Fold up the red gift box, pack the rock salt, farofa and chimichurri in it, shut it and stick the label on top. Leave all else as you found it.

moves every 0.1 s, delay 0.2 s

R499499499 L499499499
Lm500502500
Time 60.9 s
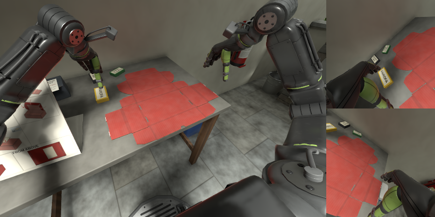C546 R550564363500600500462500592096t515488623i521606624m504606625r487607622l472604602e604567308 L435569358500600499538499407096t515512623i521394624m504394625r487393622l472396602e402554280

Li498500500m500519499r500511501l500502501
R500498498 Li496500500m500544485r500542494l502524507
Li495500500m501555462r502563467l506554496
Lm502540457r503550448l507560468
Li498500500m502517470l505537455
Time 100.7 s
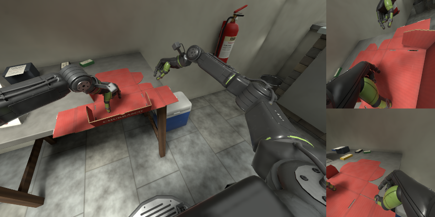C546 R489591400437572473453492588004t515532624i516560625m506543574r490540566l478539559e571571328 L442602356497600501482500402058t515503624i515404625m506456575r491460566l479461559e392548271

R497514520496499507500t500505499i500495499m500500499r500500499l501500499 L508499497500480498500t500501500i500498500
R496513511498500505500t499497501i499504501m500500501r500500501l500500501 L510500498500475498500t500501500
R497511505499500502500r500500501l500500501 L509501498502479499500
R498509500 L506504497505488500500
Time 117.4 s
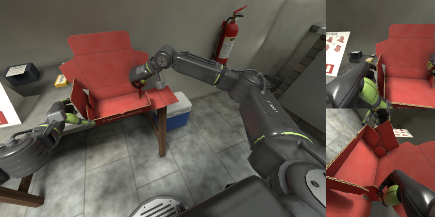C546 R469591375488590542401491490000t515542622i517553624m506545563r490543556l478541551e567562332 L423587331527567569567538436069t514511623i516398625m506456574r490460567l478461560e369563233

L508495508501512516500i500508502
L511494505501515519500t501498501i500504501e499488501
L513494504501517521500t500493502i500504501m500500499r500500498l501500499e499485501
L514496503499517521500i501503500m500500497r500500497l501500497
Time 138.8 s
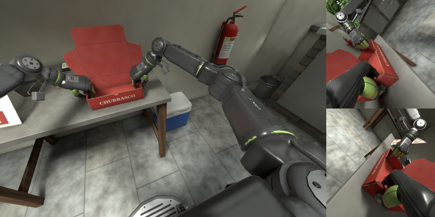C546 R468595382489596524407499462000t518536623i517557624m507546561r490543556l478542551e550561335 L412597359491596525407501463000t515461623i516443624m507454562r490457556l478458550e387550268

R501512500t500523490i502480490 L499508500t504477489i504520491
R501509500t501520492i503482492 L499505500t503480492i503518493
R501506501t500509497i500493497m500500501 L500503500t501491497i501508497
R502504500t500499500i498501500 L500500500t500501500i500499500m500499500
R502500500t499497500i499503500 L499496500t500503500i500497500m500499500
R502496501t499499500i500501500 L498492499t500500499i500501500
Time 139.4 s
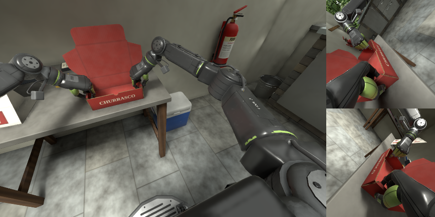C546 R469595382490597524407500462001t518536623i517558624m507546561r490543556l478542551e550561335 L413596359491597524407500463000t515462623i516442625m507454562r490457556l478458550e387550267

R502492501t499498500i499502500 L496489498t500501500i500500499m500501500
R503488501t499494500i499504500m500499501r500499501l500500501 L494487496t500505500i500498499
R504491501t499491501i499509501m500499505r500498503l501498503 L493491496t500511502i500491500m500503504r500501502l500501501
R505497501t498493501i498508501m500498508r500497504l500499503 L494497496t500508501i500494500m499501504r500502506l501502505
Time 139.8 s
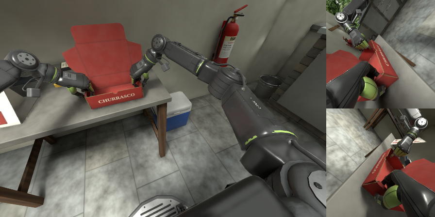C546 R469592382490597524407500462007t517532623i517564625m507546562r490543556l478542551e549559334 L411593358491597524407500463004t515464622i515437625m507454562r490457556l478458550e387548266

R506502501t499493501i498509501m500499511r500499506l500498505 L495503497t500510501i500491500m499500508r500502504l500502504
R505505501l500499503 L497505498m500500506r500502506l500501506
R503508500t499497500r500500502 L498508498t500505501m500500506r500501505l500501504
R501511499i500498500r500500502l501500502 L500510499i500501501m500501504l501501504
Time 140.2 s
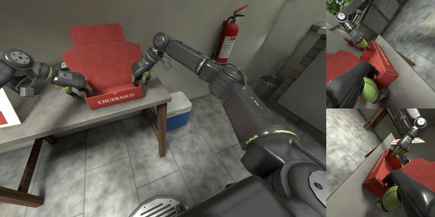C546 R471593383490597524407500462020t516524624i515574626m507543572r490541562l478540556e550559334 L409593357491597524407500463018t515475624i515427625m506456569r490459561l478460555e386548265

R501516499i500497500r500500502 L500512499i500503500r500500502l501500502
R502521499t500499500m499500503r500500502 L500516499i500503500m500500502r500500501
R502522500r500500502l500500502 L500517500m500500503
hold
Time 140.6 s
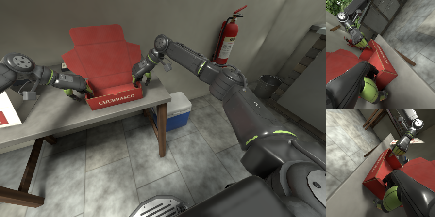C546 R470594384488596525407498463021t515522624i515573626m507544571r490541565l479539558e550561335 L408595358491596526407502463021t515478625i515427625m507457571r490460566l479461559e385551266

R503521500m499501505 Lm499499504
Lm499499505
Rm499501506
Lm499499505
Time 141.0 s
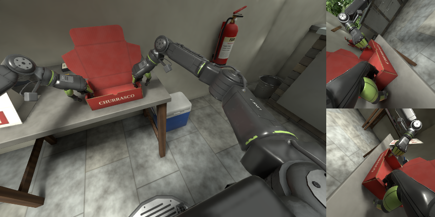C545 R470594384487596525407497463021t515522624i515573626m506544570r490541566l479539560e550562335 L409596358492596526407502463021t515478625i515428625m506456571r490460566l479461559e385551267

Rm499501507 Lm499499506
R502518500 L499512500e502497503
R500512500m500501508e499499500 L501506500m500499506e501495502
R499506499m500501508 L503500501i499501500m500499506
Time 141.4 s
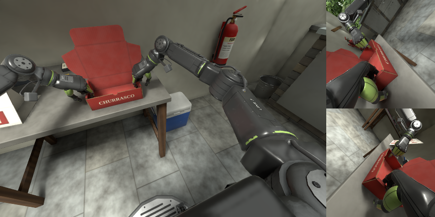C545 R470593384487596525407497463021t515522624i515573626m506544571r490541566l479539560e550561335 L408595358492596526407502462021t515478625i515427625m506456572r490460566l479461559e385550267

R497500499m500501509 L504494502m500499506
R496492498 L505487502
R494483497 L506478501m500500502
R495473496i500498499m500500503 L505471500m500500498
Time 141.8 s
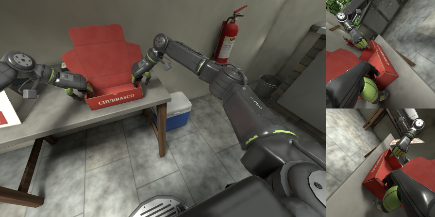C546 R470592383490597523407499462022t515522624i515574626m506543579r490541566l479539560e550559334 L410593358491597524407501463021t515478625i515428625m506456578r490460566l479461559e387548266

R497465496m500500499 L505465499m500500497
R499471497m500499496 L503471499m500500497
R499485498m500499496 L502485499m500500498
hold
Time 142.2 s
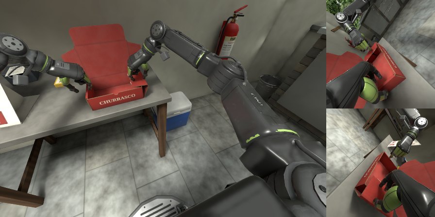C546 R468581382490597524407500462021t515521624i515572625m506544580r490541566l479539560e548554334 L412582358491597524407500463021t515478625i515428625m506456576r490460566l479461559e388544267

R500500500m500500498
L500499499
hold
Rm500500499
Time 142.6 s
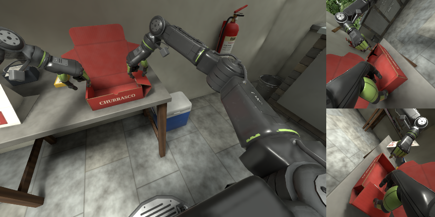C546 R468579382490597524407500462021t515521624i515572625m506543576r490541566l479539560e547553334 L412580358491597524407500463021t515478625i515428625m506456575r490460566l479461559e389542267

hold
R502499498
hold
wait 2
R503498500499501503500t500498500i500503500 L501513500499500502500t500496500i500503500m500500499e502503502
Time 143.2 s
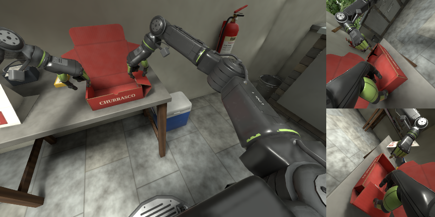C546 R469579382490597524407500462021t515521624i515572625m506543575r490541566l479539560e547553334 L412580358491597524407500463021t515478625i515428625m506456575r490460566l479461559e389542267

R507498501498502507500t500495500i500506500 L501525502499500503500t500490498i501509498m500500498r500500499l500500499e503506505
R509498502498503508500 L502526502499500503500t501494499i501505499m500500499r499500500l500501500
R509498502498503508500t500494500i500505500 L501519501499500502500t501486497i502513497m500500498r500500498l500500498
R508497501497503507500 L501513499499500502500t500499500i500500501m500500501r500500501l500500501
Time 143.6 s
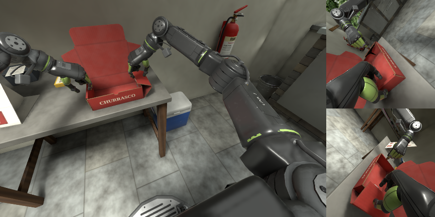C546 R470579382485596522407494464026t515518624i515576625m506543575r490541566l479539560e552555334 L412587359488597523407497463012t515472624i516434624m506456573r490460565l479461559e389544268

R508497501497503507500t500495500i500505500 L501510499500500502500t501490498i501509498m500500498r500500498l500499499
R508498502498503507500t500496500e512504499 L501508499500500502500t502481493i503518493m500500497r500500497l501500497
R508498502498503508500t500495500i500505500 L500506499t502477491i503523490l501499497
R508498501498503508500 Lt502477489i503523489m500500497r500500497l501499498
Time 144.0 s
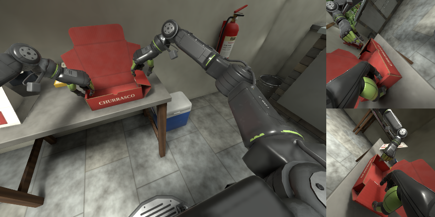C546 R473578383475595519407482469034t515513624i515581625m506543575r490541566l479539560e557558333 L412593359485596522407494463000t516464622i517441623m506456572r490460564l478461558e389546269

R508502501497503509500t500497500i500503500 Lt502475488i501525488m500500497r500500497l500500498
R509509501497505514500 L500504498t501474487i499525487m500500497l500500498
R511516501497508518500i500500501 Lm500500497r500499497l500500498
R509519500498508518500 Lt504474487m500500497l500499498
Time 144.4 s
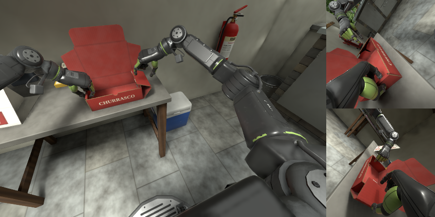C546 R476579384463591517409468474041t515508624i515585625m506543575r490541566l479539560e565565332 L412594359485596522407494463000t516461622i518443623m506456568r490460560l479460555e389546269

R503517499498506515500t500501500i500499500
R494511497497502508500t501511500i501490499m500500498r500500499l500500499 Lm500499497r500499498l500499498
R486505495498499501500t500503500i500498499m500500499r500499500l501500500
R479502493500495494500t500507500i500495500
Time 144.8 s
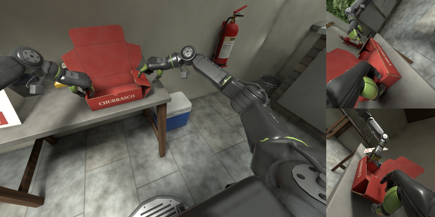C546 R478586384445582519416448484041t515508624i515585626m506543575r490541566l479539560e572575328 L412594359485596522407494463000t516461622i517443623m506456565r490459558l478459553e389546269

R477502493502492489500t500498500i500502500m500500501 Lr499499499
R477503494504490483500
R479505494506489479500t501500500i500499500e464473512
R484506496507491477500t500508500i500491500m500500499r500501499l500500499e465470510
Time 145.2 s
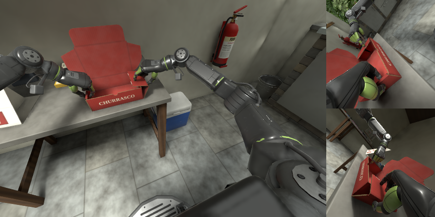C546 R470588382450585515414453479032t515514624i515580625m506543574r490540566l479539560e565574330 L412594359485596522407494463000t516461622i517443623m506455563r490458556l478459551e389546269

R490506498508493478500t501517498i501483498m500500497r500500497l500500497
R496504499505496486500t501523496i502479496
R499501499502498495500t500513498i501490498m500500497r500500497l500500497
Rt499509499i500495500m500500497r500500497
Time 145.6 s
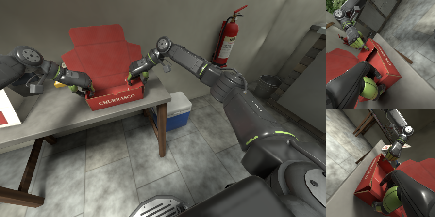C546 R465591381479596520408488463021t516520624i516570624m506543572r490540564l479539558e549561334 L412593359485596522407494463000t516461622i517443623m506455563r490458556l478459551e389546269

R499499499t499504500i499501501m500500497r500500497l501501498
R499500499501500498500t500503500
R497503499505500489500t500501500i500500499m500500501r500500501l500500501
R496507498508500480500i500498499m500500502
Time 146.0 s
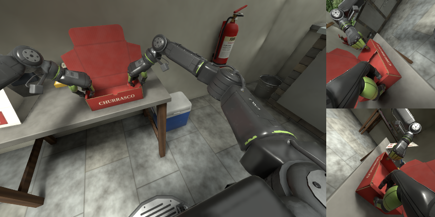C546 R465591381482596520408490462014t516525624i516564624m506543569r490540561l479540555e548561334 L412593359485596522407494463000t516461622i517443623m506455563r490458556l478459551e389546269

R496509497509500477500t500499500i500501500
R498509498509500479500t500501499i500499500
R500506499506500486500t500501499i501500500
R501503500503500492500t500502500i500504502m500501504r500500504l500499503
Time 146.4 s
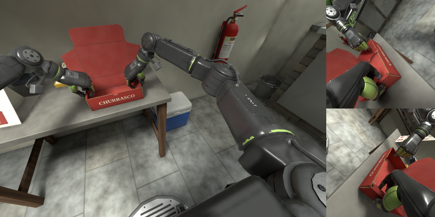C546 R465594381508595531409520463016t516523624i516565623m506543570r490540562l479540556e539554334 L412593359485596522407494463000t516461622i517443623m506455563r490458556l478459551e389546269

R502503500502500494500t500507500i500500501m500501503r500501503
R502502500502500495500t501515498i501490498m500500499r500501500l501500500
R501501500502500497500t502524493i503477492m500500497r500500497l501500497
R501499500t503530489i504471487m500500497r500500497
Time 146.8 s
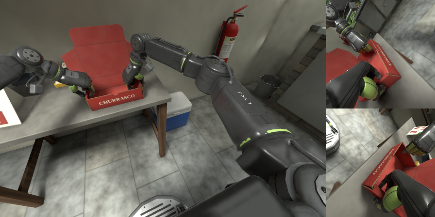C546 R466596381520591536413533464016t515524624i516567625m506544573r490540565l479539558e536553334 L412593359485596522407494463000t516461622i517443623m506455563r490458556l478459551e389546269

Rt503528488i503478489m500500497r499500497l500500498
R500498499t503529487i503480490m500500497r499500497l500501498
Rt503529487m500500497l500501498
R500498498i502479490m500500497r500501497l500501498
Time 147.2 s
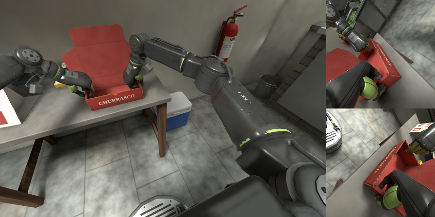C546 R467596382523590537414536465000t516534622i519553621m506544569r490540561l479539556e536552334 L412593359485596522407494463000t516461622i517443623m506455563r490458556l478459551e389546269

R501498499m500500497l500501498
R501499500r500501498l500501498
R502499500m500501498r500501498
R503499500 Lt505474487i504525487r500499500
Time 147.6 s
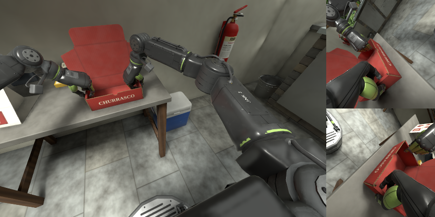C546 R467596382522590537413536465000t516535622i517554622m507544565r490541558l478541552e537553334 L412593359485596522407494463000t516461622i517443623m506455563r490458556l478459551e389546269

hold
R503500501500500500500i504477488r500501499l500501499
R503499501499500503500
R504498502497501506500e510501501 Le501503501
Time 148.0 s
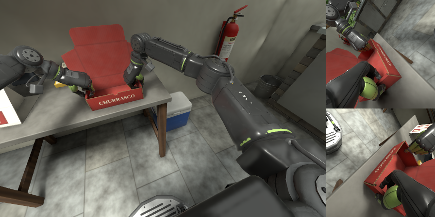C546 R468596382522590537413535464000t516536622i517555622m507545563r490542556l478541552e537553334 L412593359485596522407494463000t516461622i517443623m506455563r490457556l478459551e389546269

R505497502497501509500
R505496502497500509500
R504497501498500506500
hold
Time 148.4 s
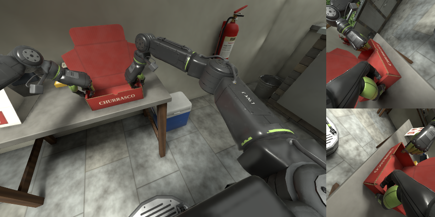C546 R468595382512594533410524463000t516537622i517556623m507545563r490542556l478542551e542554334 L412593359485596522407494463000t516461622i516443623m506455563r490457556l478459551e389546269

Rt505525488i505476486
hold
R502498501500500501500t504523490i504479489
R502495501498500505500t504520491i504482491
R503492501496501509500t504518493i503484493
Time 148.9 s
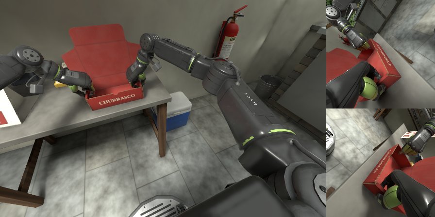C546 R468595382509594532410521463000t516537622i517555623m507545563r490542556l478542551e543555334 L412593359485596522407494463000t515461622i516443623m506455563r490457556l478459551e389546269

R503493501495501512500t504516494i503485493
R504496501495500513500t504515495i503486494 L499503499499500501500
R504499501495500513500t503518494i503483493
R503501501496500511500i502484493
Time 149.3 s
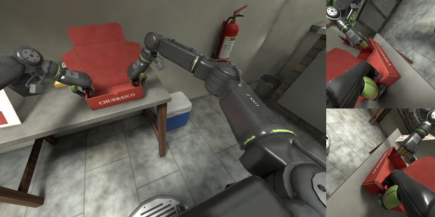C546 R468593382496596526408507462000t516536622i517555623m507546562r490542556l478542551e548558334 L412593359485596522407494463000t515461622i516443623m506455563r490457556l478459551e389546269

R502504501498501507500
R501507500499501503500i502483493
R501508500i503484493
R501511500
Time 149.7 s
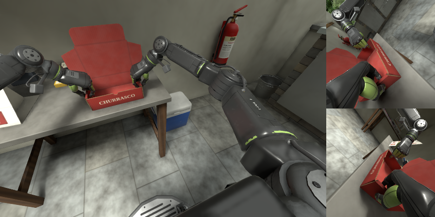C546 R468595382485596522408494462000t517536623i516555623m506546563r490542556l478542551e550562334 L412593359485596522407493463000t515461622i516443623m506455563r490457556l478459551e389546269

R501513500
R501515500
Rt501519493i502486494m500499501
R501515500
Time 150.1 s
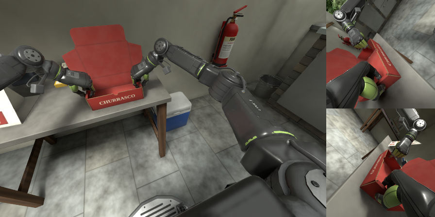C546 R468595382484596522408493463000t516536623i517554623m506546562r490542556l478542551e550563334 L412593360484596522407493463000t515461622i516443623m506455563r490457556l478459551e389547270

hold
hold
R501515500
hold
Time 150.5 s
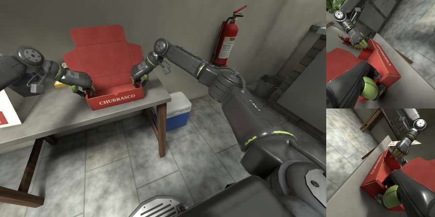C546 R468595383484596522407493463000t516536623i516554623m506547562r490542556l478542551e550563335 L412593360484596522407493463000t515461622i516443623m506455563r490457556l478459551e389547270

R501516500t501515495i502490496
R501517500t500512496i501492497
R501519500t500510497i501494498
R501520500t500509498i500496499
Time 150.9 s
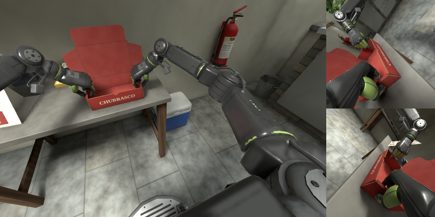C546 R468595383484596522407493463000t516536623i517555624m506547562r490542556l478542551e550563335 L412593360484596522407493463000t515461622i516443623m506455563r490457556l478459551e389547270

Rt500508498
R502520500i500498499
Rt500508498
hold
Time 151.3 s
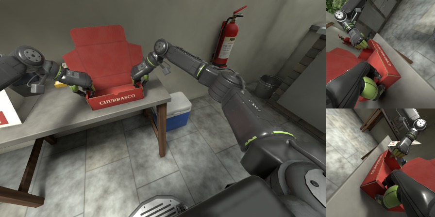C546 R468596383483596522407492463001t515534624i517554624m506546561r490542556l478542551e550563335 L412593360484596522407493463000t515461622i516443623m506455563r490457556l478459551e390547270

Rt500508498i500499500
Rl501500501
Rt500508498m500499503r500500501
Ri500499500 Lt507475488
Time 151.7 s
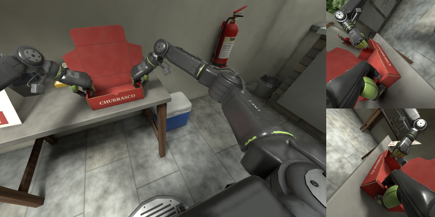C546 R468596383483596522408492463002t515533624i517554624m506546561r490542556l478542551e550563335 L412593360485596522407493463000t515461622i516443623m506455563r490457556l478459551e390547270

Rl500499500
Rt500507498l500499500
hold
R503517500t501513496i501493497m500498504r500500501l501500501
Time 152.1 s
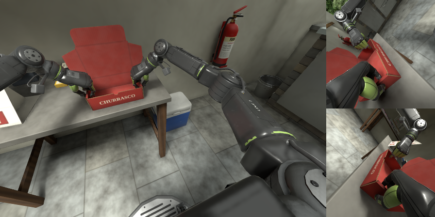C546 R468596383483596522408492463002t515533624i516554624m506546561r490542557l478542551e550563335 L412593360484596522407493463000t515461622i516443623m506455563r490457556l478459551e390547270

R503514500499499498500t502522492i503485493
R503511500t501511497i501493497m500500502
R504509500500500498500t500499500i500501500m500501500r500500499l499500499
R504508501500500497500t500496500i499503500
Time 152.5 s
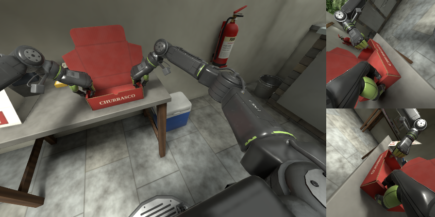C546 R468596383484596522408493462000t515534624i517554623m506546561r490542558l479541552e550563335 L412593360485596522407493463000t516461622i516443623m506455563r490457556l478459551e390547270

R505507501500500497500t500496500i500503500
R507506502t500498500i500501500m500499500e504497500
R508505502501501498500t500497500i499504500m500499501r500500501l501500501e504498501
R508505502t500494500i499510501m500497505r500498503l501498503e503500501
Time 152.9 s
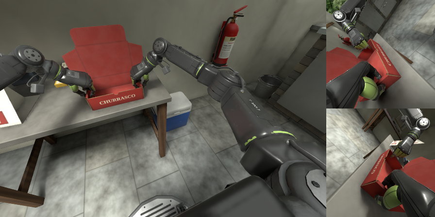C546 R468596382487596523408496462006t515531624i516557624m506547561r490542557l477541551e550561334 L412593360485596522407494463000t516461622i516443623m506455563r490457556l478459551e390546270

R508506503500500498500i499512501m500496510r500498506l501499503
R507508503500500498500t500496500m500497509l501499506
R506511503i500503501m500498512
R505515503m500500510r500500502l500499504
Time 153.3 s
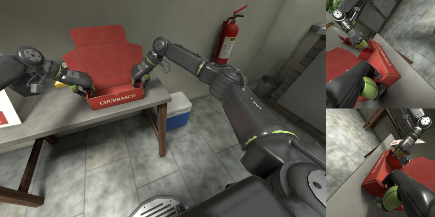C546 R470595383489596524408499462015t515526624i515566625m506546565r490540560l478540554e550561335 L412593360485596522407494463000t516461622i516443623m506455563r490457556l478459551e390547270

R505518503m500500510r500500502
R504519503t500499501m499500510r500500502
Rm499501511r500500502
Rm499501512
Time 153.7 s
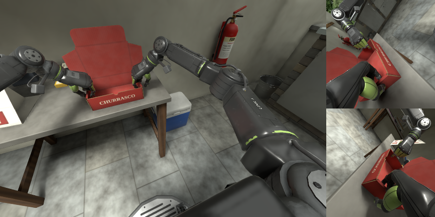C546 R470595383488596525408498462017t515524624i515570626m507544569r490540564l478539559e551561335 L412594360484596522407493463000t515461622i516443623m506455563r490457556l478459551e390547271

Rm500501513
R503520502
Rm500502513
hold
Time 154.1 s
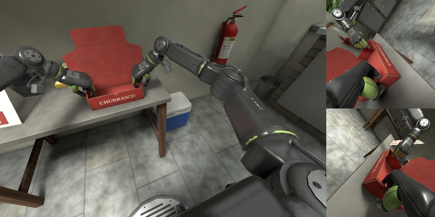C546 R470594383487596525408498462017t515523625i516570626m506542572r490540566l478539559e551561335 L412594360484596522407493463000t515461622i516443623m506455563r490457556l478459551e389547271

R502517502t500499500i499501500m499503513 L498503499t507477489i505524488
R501511502 L497502498500500500500t506478490i504522489
R500505502t500498500i500502500 L497500498t506484494i503517493
R499500502m499504511 L496499498500501499500t505489496i502513495
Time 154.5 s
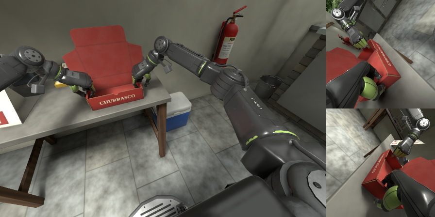C546 R470594383488596525408498462018t515523625i515570626m507542574r490540566l478539559e551561335 L412593360484596522407493463000t516461622i516443623m506455563r490457556l478459551e389547271

R497492500m499503507 L496497498t502494498i500507498
R495483498m499503505 L497495498501500498500t499499500i501500500
R495472496m500503501 L499491498501500497500t499501500i500498500
R497465496m501499492 L500487497501500496500t500503500i500496500
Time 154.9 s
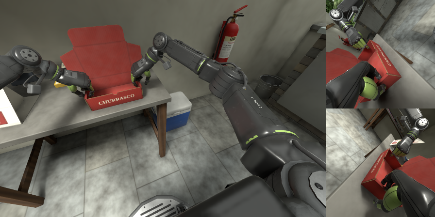C546 R470591383490597524407500462022t515522625i515572626m506545584r490540566l478539559e550559334 L411593359486596522407495464000t516462622i516442624m506455562r490457556l478459551e389547268

R498471497m501498490 L500484498502500497500t500500499i500500499
R499485499 L500481498t500502500i500499500
R500496499m500499498 L501479499t500511501i500492501m500501504r500501502l500501502
R501500499m500500499 L501477500t500512502i499491502m500502507r500500504l500501503e506486504
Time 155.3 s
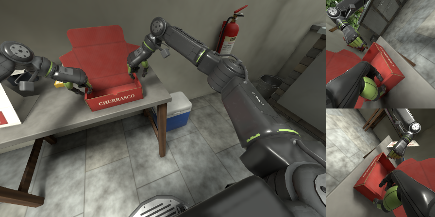C546 R469579382490597524407500462021t515522625i515572626m506544575r490540566l478539559e547552334 L411587358490596524407500464002t516464622i516439623m506455563r490457556l478459551e388545267

Re500498500 L501482499t500510501i499493501m500502508r500501505l501503504e505488504
Lt499506501i499496501m500500506r500501503l501501505
Lm500499504r500503504
L500500499m500500502r500502503l500499503
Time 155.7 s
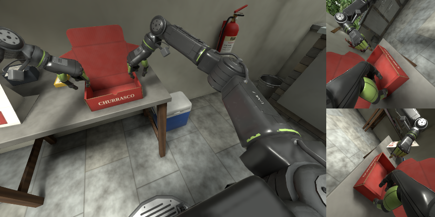C546 R469579382490597524407500462021t515522625i515572626m506544574r490540566l478539559e547552334 L411579358490596524407500464018t515476624i516430625m506457571r490458561l479461556e389541267

Lm500500502r500501503l500500502
R499505499501500499500t501504499i500496499 L501506499499499501500t500496499i500504499r500500502
R497515499501499497500t501509498i501491498m500500498r500500498l501500499 L500518498498498503500t501491499i501508499m500499499r500499500l501500500
R496520499501499496500t500502500i499498500m500499500r499500500l501500500 L500524498498498504500t500496500i499504500m500499501r500500501l501500501
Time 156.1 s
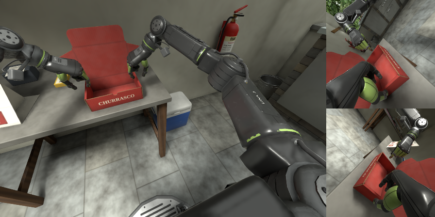C546 R469579382490597524407500462021t515522625i515572626m506544574r490540566l478539559e547552334 L411580358490597524407500464021t515478624i515429626m506457573r490460564l478461559e389541267

R497517499502500497500t500505499i500496499m500500499r500500499 L499519499499499503500t500502500i499499500m500500501r500500501
R499512499502500498500t499501501i499498501m500500501r500500501l500500501 L500513499500500502500t500498500i500503499m500500501l500500499
R501508499t500502501 L501508499t500498500i500503500l500501500
R501507499500500499500t500502501i500498501 L501506498500500501500t500497501l500501500
